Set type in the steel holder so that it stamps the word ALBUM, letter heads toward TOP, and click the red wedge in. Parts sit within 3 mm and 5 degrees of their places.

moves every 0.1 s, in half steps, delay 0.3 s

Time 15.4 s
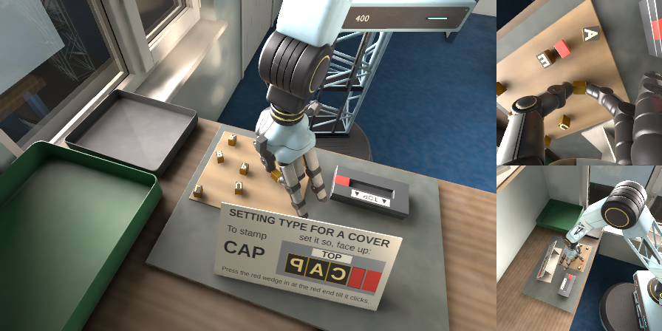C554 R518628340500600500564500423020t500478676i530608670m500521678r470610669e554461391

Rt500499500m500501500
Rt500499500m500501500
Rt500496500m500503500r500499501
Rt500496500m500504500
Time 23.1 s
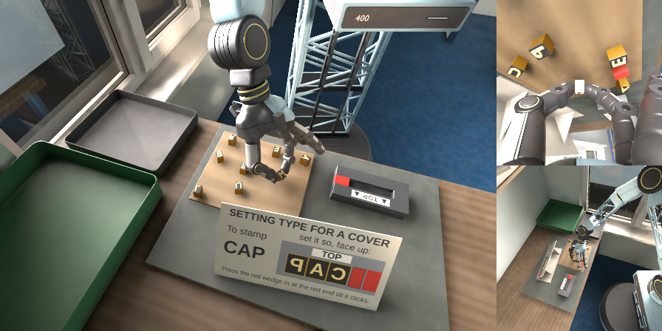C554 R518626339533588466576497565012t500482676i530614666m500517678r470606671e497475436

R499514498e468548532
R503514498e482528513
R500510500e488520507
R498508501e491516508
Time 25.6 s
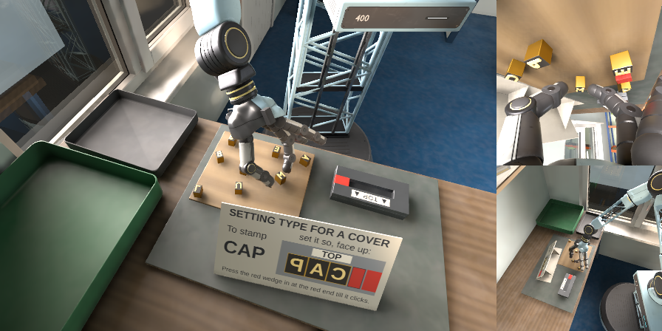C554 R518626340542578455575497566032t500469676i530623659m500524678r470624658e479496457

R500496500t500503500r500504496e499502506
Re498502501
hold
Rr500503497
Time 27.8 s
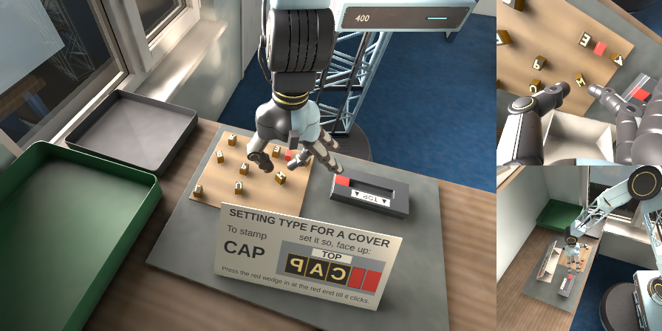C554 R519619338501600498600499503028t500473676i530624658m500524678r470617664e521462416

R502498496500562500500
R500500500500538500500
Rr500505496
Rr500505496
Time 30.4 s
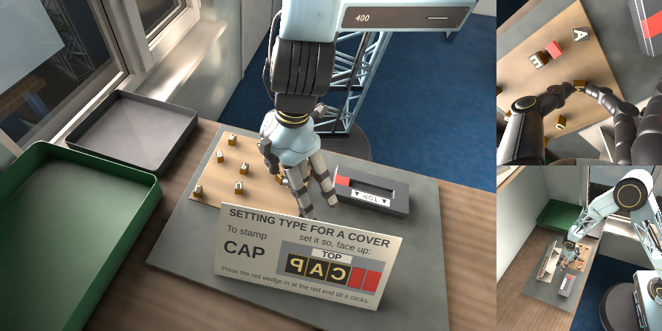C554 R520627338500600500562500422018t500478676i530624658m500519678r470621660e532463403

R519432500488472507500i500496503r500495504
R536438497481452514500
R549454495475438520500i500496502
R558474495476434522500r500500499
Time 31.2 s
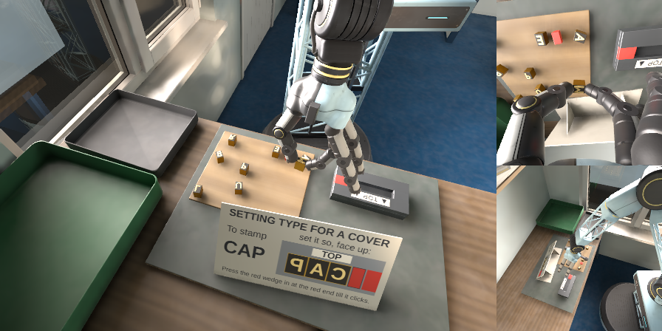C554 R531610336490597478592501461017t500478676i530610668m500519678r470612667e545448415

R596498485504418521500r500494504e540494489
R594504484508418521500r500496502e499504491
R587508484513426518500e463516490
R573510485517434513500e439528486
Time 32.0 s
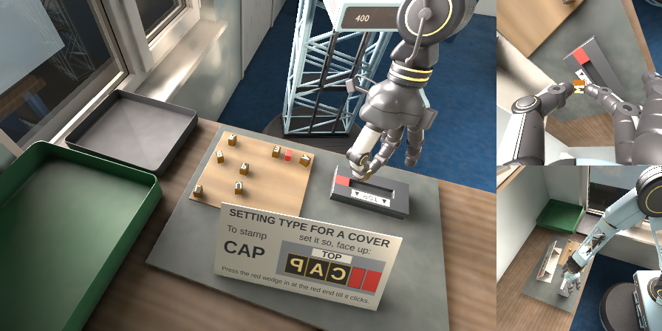C554 R563610330494596473580521557017t500478676i530606671m500519678r470605671e554447412

R545522489528446499500e446568447
R531526490521452499500e468556452
R520520495513464499500
R509510499506482499500
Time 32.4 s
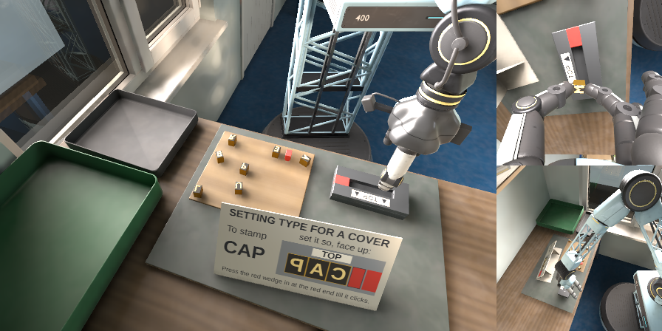C554 R574614328499600491550508586017t500478676i530606671m500519678r470605671e539458404

hold
R500500500500500500500
hold
hold
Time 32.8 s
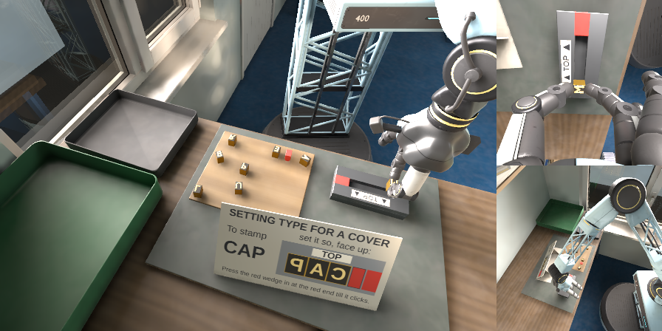C554 R578617327501600500531500595017t500478676i530606671m500519678r470605671e534466397

R502506499
R502512499
R502516499
R503516501
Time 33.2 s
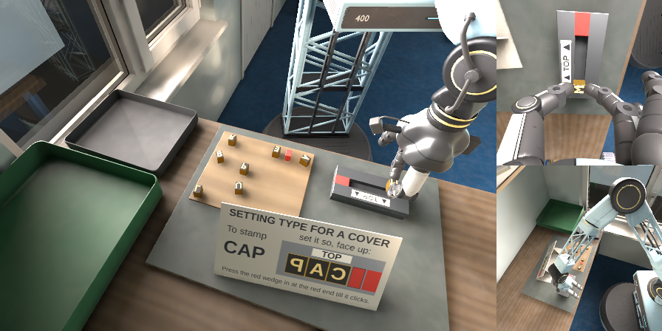C554 R578617327500600500531500595017t500478676i530606671m500519678r470605671e533467397

R504514500
R503512498
R503508498
R506506499
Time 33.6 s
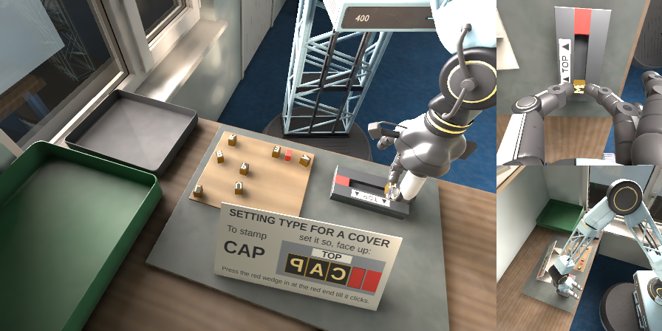C554 R578621327500600500531500595017t500478676i530606671m500519678r470605671e534468394

R504506500
R502508499
R500506500
hold
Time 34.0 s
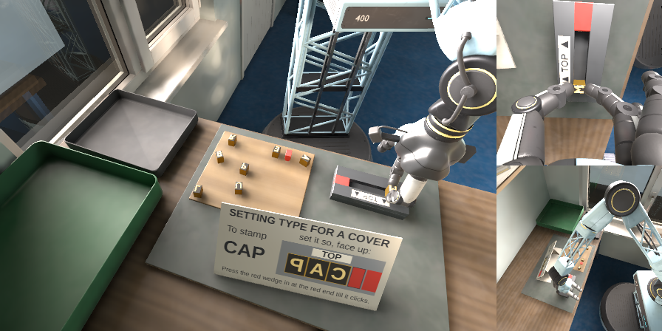C554 R579623326500600500531500595017t500478676i530606671m500519678r470605671e534469393

hold
Rt500502499m500497499
R500502500t500500501m500499500
R500500500t500499500m500501500
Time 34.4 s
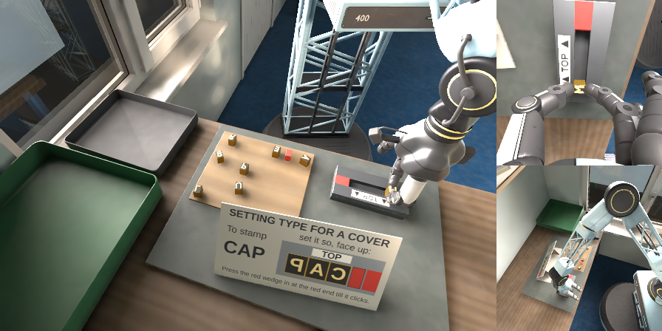C554 R579623326500600499531500595017t500479675i530606671m500519678r470605671e535470392

R500496500
R498478501t500498500m500501500
R494456501498498501500t500498500m500501500
R473450505485496502500t500496500i500505497m500504500r500506497
R449458506473494505500t500496500i500512492m500504500r500512492
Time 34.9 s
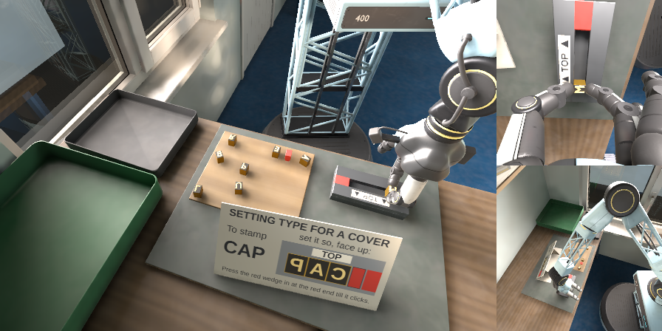C554 R579623326500600500531500595020t500478676i530606671m500521678r470605671e535469392

R424470510466492507500i500514490r500514491
R411480508466492509500i500513490r500512491
R402488509471494511500r500509493
R398492509478494514500i500505496e529464536
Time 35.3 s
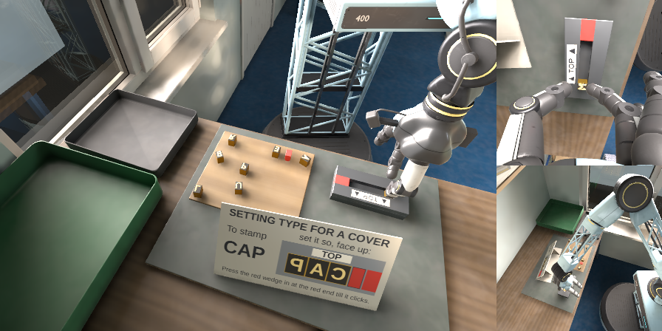C554 R574614327498599490529510595025t500475676i530610668m500523678r470610668e536460402

R386496510485494514500i500503498r500504496
R372498509494492513500i500502498
R368502507502494511500
R378506505508494509500r500504496
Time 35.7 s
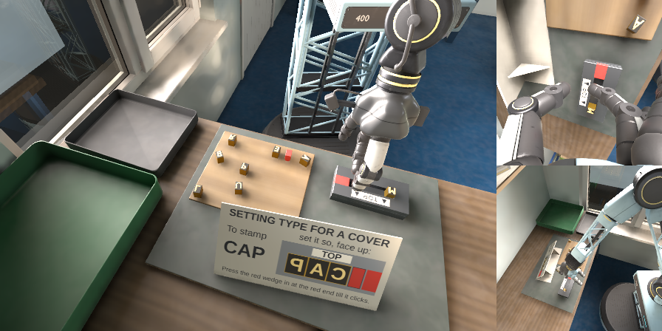C554 R554611328492595469522532592028t500473676i530622659m500525678r470622659e542450413

R393510503511494507500
R405510503517496501500r500505496
R412512503521496496500r500505496e396562529
R418514501525494491500r500503497e397570524
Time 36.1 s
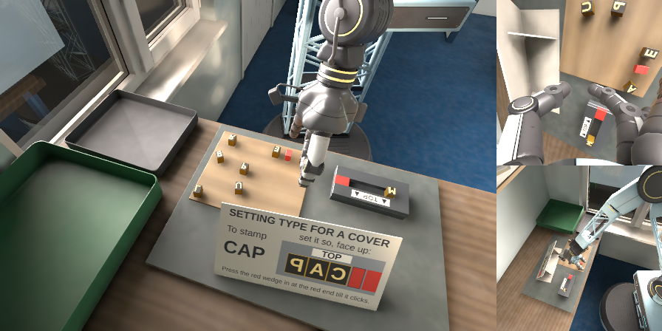C554 R527611330487594469514533593028t500473676i530624657m500525678r470621660e533452419

R425516500526494489500
R432520497527494486500
R447524498522494486500r500503497
R462524500517496489500e447566495
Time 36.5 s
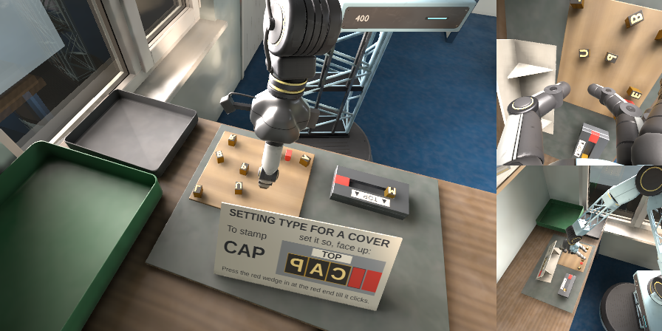C554 R508614331490598482511519598028t500473676i530624657m500525678r470625657e512464425

R484516501508498495500e467542499
hold
R500500500
hold
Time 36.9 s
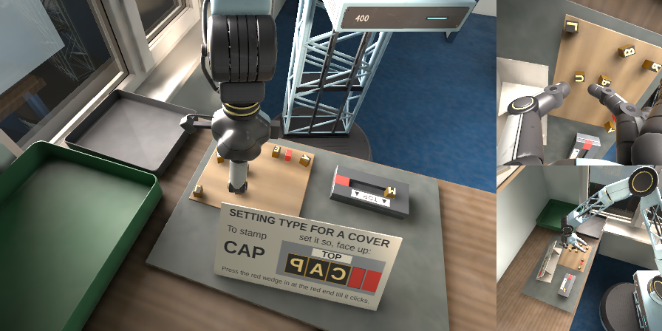C554 R497618331500600498508502600028t500473676i530624657m500525678r470622659e498479424

hold
R500510500500496500500e485518502
R500524500500492500500e471536506
R497532499500494500500e475536501
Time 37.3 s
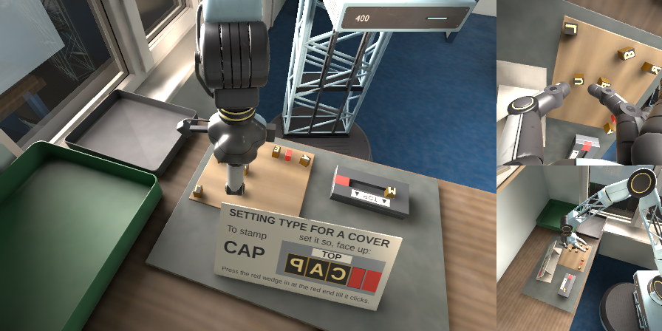C554 R496619331500600500508500600028t500473676i530624657m500525678r470622659e497481424

R501528497e487524494
R502520499
R501514502
hold
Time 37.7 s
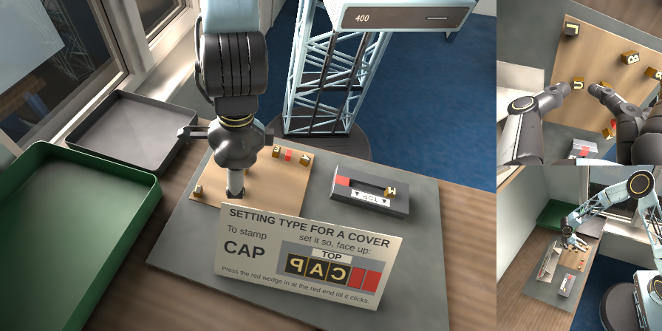C554 R496623331500600500504500600028t500473676i530624657m500525678r470622659e492487425

hold
hold
hold
Rt500503500m500496500r500502498
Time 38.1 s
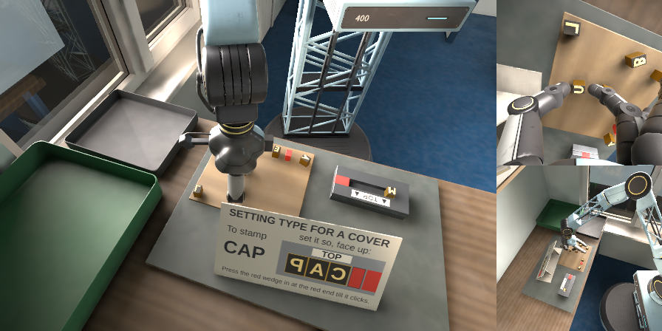C554 R496627331500600500504500600028t500473676i530624657m500525678r470622659e492489424

Rt500505500m500494500
hold
Rt500505500m500496500
Rt500502499i500499501m500496498
Rt500503499i500496504m500494498r500499501
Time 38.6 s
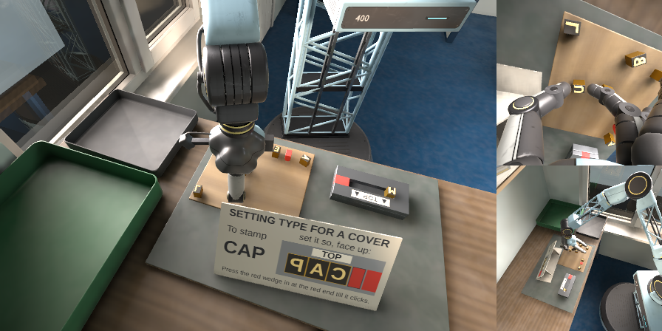C554 R496626331500600500504500600024t500475676i530624657m500522678r470622660e492489424

R500488500i500494505r500496503
R500464500t500504499i500492506m500494498r500495504
R507442500497500502500i500492506r500495504
R524430501488504507500i500492506r500494504
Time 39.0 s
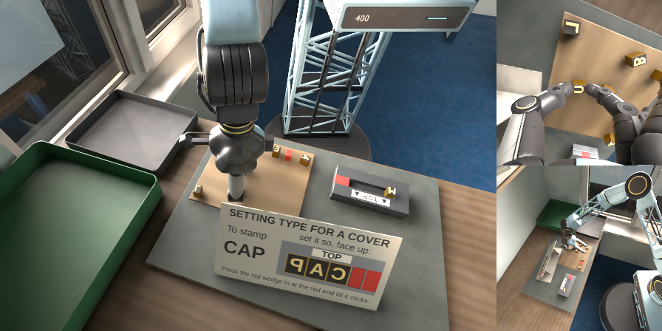C554 R496626331500600500504500600018t500478676i530624658m500519678r470621660e492489424

R542434502480506513500
R560450502473508517500i500493505e567410524
R574470501470508516500i500493504r500495503e568422514
R580484500471506511500r500494503e571432501
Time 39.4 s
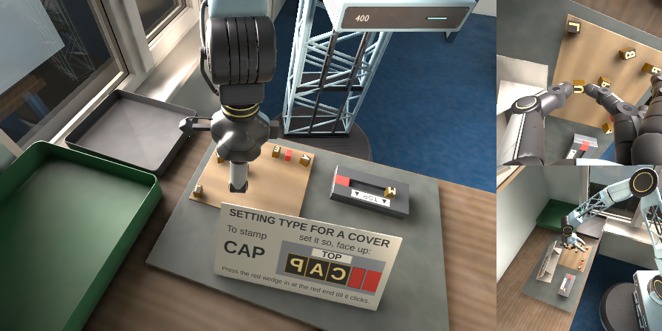C554 R498616331498600496505504600017t500478676i530614665m500518678r470615665e496480428

R581488501475506506500e577438487
R593492501479508501500e580446476
R618494500485508495500e571460470
R637498497494510490500e558476464
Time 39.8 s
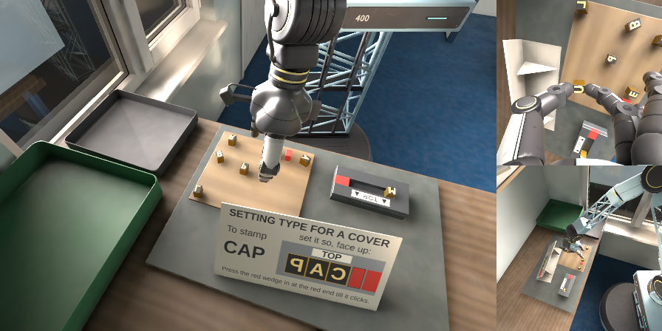C554 R512609330486596476509525596017t500478676i530606670m500519678r470609669e510463431

R642504497503510486500e537494458
R635512494513510483500e513516452
R622516492523510484500e488538444
R608520492532510483500
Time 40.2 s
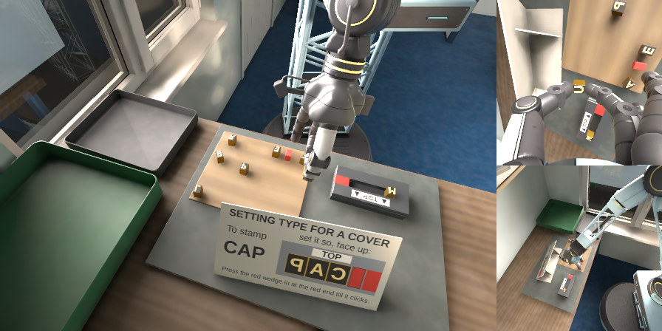C554 R536607330487593466515535592017t500478676i530605671m500519678r470606670e526454425

R594522491535508485500
R574524494533506489500
R552524496526506493500
R529520498517504497500
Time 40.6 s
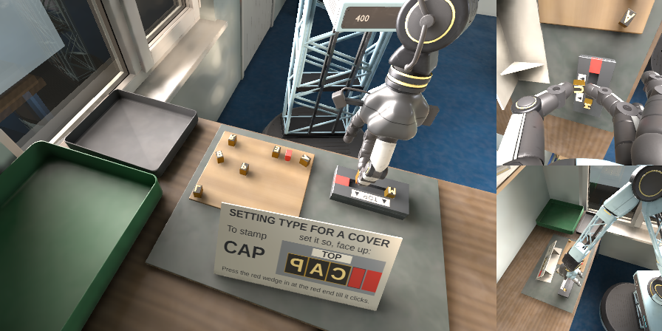C554 R562610329495598480526520595017t500478676i530605670m500519678r470606670e526460413

R511510498508502497500
hold
R498500501
hold
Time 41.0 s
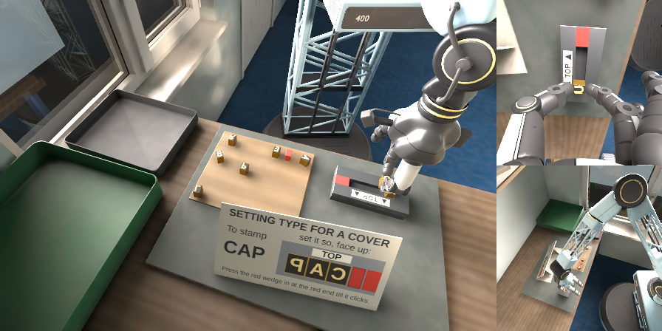C554 R574615328500600499530501595017t500478676i530605670m500519678r470606670e524470401

R500504500
R501512502500502500500
R501520502
R500522500
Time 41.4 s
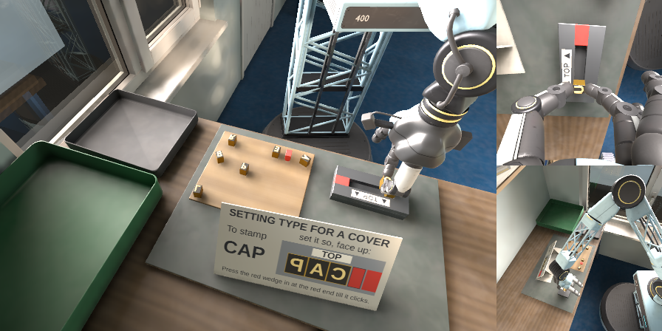C554 R574616328500600500531500595017t500478676i530605670m500519678r470606670e524471400

R502518499
R502516499
R504512500
R506508499
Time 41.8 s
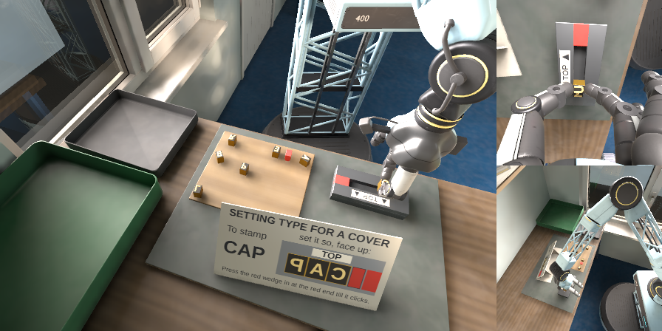C554 R574619328500600500531500595017t500478676i530605670m500519678r470606670e524473398

R506506499
hold
R500504500
hold
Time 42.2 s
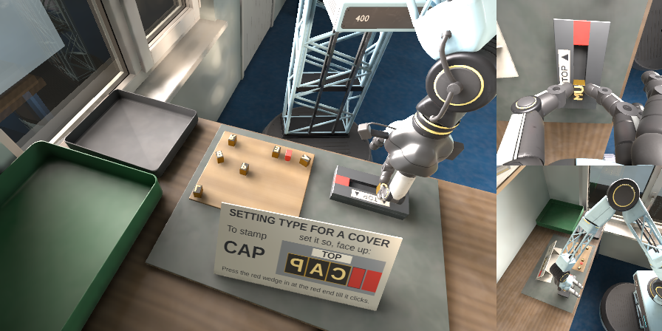C554 R575622328500600500531500595017t500478676i530605670m500519678r470606670e524474396

hold
Rt500503499m500496499r500500501
Rt500501500m500498500r500500501
Rt500499500m500501500r500499500
Rr500499500
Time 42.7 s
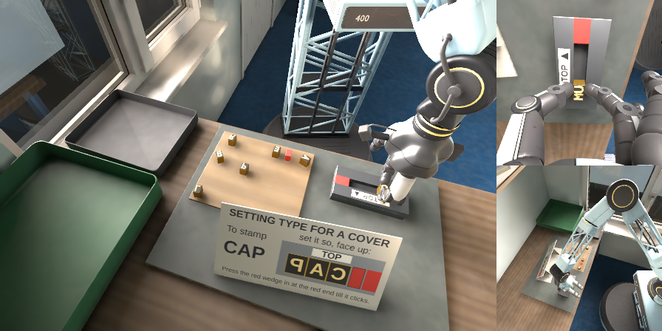C554 R575623328500600500531500595017t500478676i530605670m500519678r470606670e524474395

Rt500498500
Rm500501500
Rt500496500m500503500
Rt500494500m500504499
